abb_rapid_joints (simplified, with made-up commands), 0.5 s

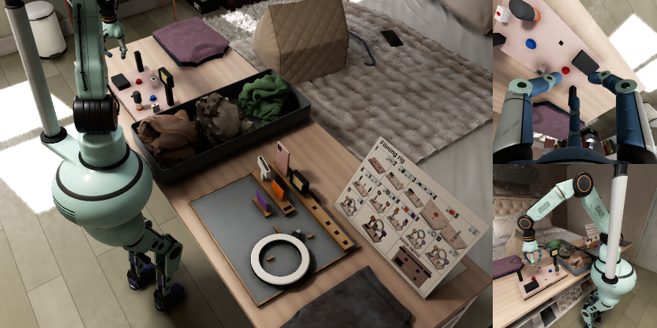R joints -45 27 96 -4 52 -36, 362 371 1022, 0 1 -100, 10 99 1, 47, tips 0 -31 146, 27 16 147, -27 16 146. Torso joints 306. Base. Camera -570 -1036 2098, 53 42 -74, 62 -79 -1
MoveAbsJ [-45.3,27.5,96.0,-4.5,51.9,-36.2], v10, fine, tool0;
g_MoveTo 47.0;
Set_thumb [0.0,-31.5,146.4];
Set_index [27.4,16.0,146.6];
Set_middle [-27.2,15.5,146.3];
Set_torso [305.9];
Set_base [0.0,0.0,0.0];

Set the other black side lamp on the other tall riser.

MoveAbsJ [-32.0,18.9,107.2,-2.9,48.7,-36.0], v300, fine, tool0;
g_MoveTo 47.3;
Set_thumb [0.0,-31.7,146.4];
Set_index [27.7,16.0,146.5];
Set_middle [-27.5,15.6,146.2];
Set_base [0.0,-0.2,0.0];
